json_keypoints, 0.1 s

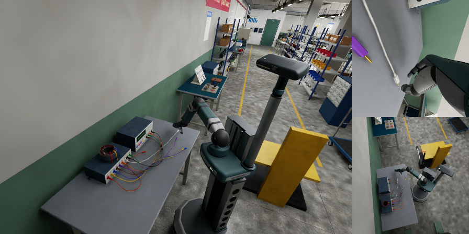R 62 -686 48, -48 -43 -76, 68 -73 -2, 14, tips 15 26 124, 15 67 125, 6 43 74. Base. Camera 698 741 1108, -33 -79 -51, -94 34 8
{"arm": {"points": [120.4, -633.8, 139.5, 50.7, -673.2, 48.5, 73.8, -697.8, 47.7], "thumb": [15.3, 26.3, 124.5], "index": [15.4, 66.9, 125.1], "middle": [6.2, 43.3, 74.0]}, "base": [0.0, 0.0, 0.000]}

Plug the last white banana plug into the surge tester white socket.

{"arm": {"points": [120.7, -634.2, 132.8, 53.6, -674.3, 40.6, 72.7, -695.1, 40.1], "thumb": [15.8, 32.3, 123.5], "index": [15.9, 62.4, 124.1], "middle": [6.1, 42.9, 73.5]}}
